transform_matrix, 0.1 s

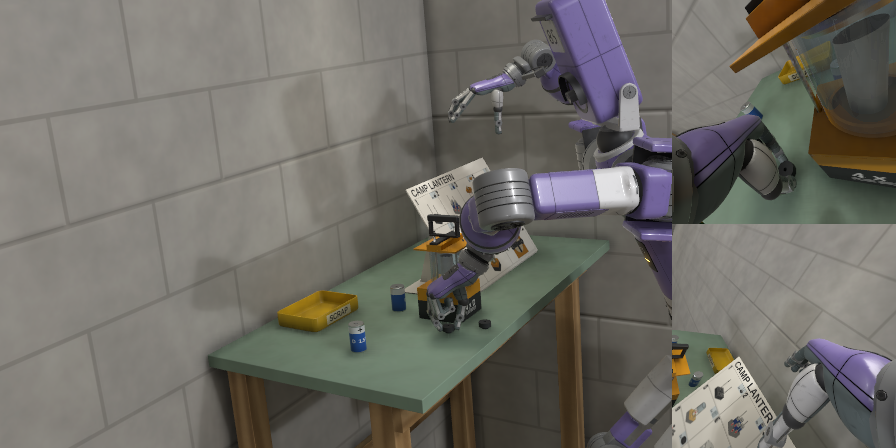R 321 -382 392, 35 0 -94, 94 0 35, 96, tips 15 -12 123, 21 106 124, 4 106 125, -13 107 122. L 460 4 21, 0 -1 -100, -100 -3 0, 10, tips 15 -29 124, 15 -63 125, 7 -45 62, -11 -43 56. Base. Camera 593 1596 643, 5 -97 -23, -99 -3 -11
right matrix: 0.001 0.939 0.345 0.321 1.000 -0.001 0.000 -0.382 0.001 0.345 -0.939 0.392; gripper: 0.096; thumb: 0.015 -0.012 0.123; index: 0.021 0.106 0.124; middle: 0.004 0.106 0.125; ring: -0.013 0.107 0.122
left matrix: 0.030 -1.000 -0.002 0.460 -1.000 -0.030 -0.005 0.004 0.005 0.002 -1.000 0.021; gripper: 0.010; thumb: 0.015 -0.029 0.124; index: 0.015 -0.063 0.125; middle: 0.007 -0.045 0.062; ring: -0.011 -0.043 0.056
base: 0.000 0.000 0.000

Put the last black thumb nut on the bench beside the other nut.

right matrix: 0.000 0.939 0.344 0.321 1.000 0.000 0.001 -0.382 0.001 0.344 -0.939 0.391
left matrix: 0.030 -1.000 -0.002 0.460 -1.000 -0.030 -0.006 0.004 0.006 0.002 -1.000 0.017; gripper: 0.000; thumb: 0.017 -0.047 0.118; index: 0.018 -0.046 0.119
